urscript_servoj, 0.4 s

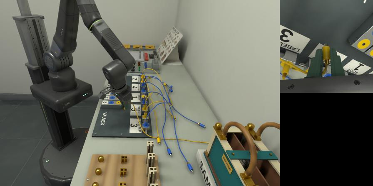R joints -3 40 91 24 51 -88, 521 30 74, -1 31 -95, -97 24 9, 12. Torso joints 490. Camera 946 -493 570, -46 71 -53, 82 57 4
servoj([-0.0441, 0.6908, 1.5899, 0.4132, 0.8958, -1.5382])
rq_move(226)
set_torso([0.490])

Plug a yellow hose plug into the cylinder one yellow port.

servoj([-0.0668, 0.7139, 1.6776, 1.0645, 0.8209, -2.0048])
rq_move(255)
